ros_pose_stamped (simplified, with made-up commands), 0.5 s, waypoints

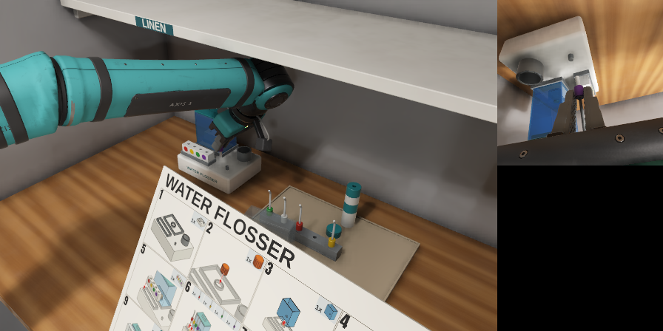R 684 -22 972, 3 56 -83, -100 6 1, 12. Camera 92 -566 1456, 65 51 -56, 62 -79 0
pose: {position: {x: 0.6836, y: -0.0223, z: 0.9723}, orientation: {x: -0.655, y: 0.695, z: 0.205, w: 0.213}}
gripper: {position: 0.0119}

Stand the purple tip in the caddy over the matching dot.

pose: {position: {x: 0.6807, y: 0.0191, z: 0.9770}, orientation: {x: -0.658, y: 0.693, z: 0.206, w: 0.211}}
gripper: {position: 0.0092}
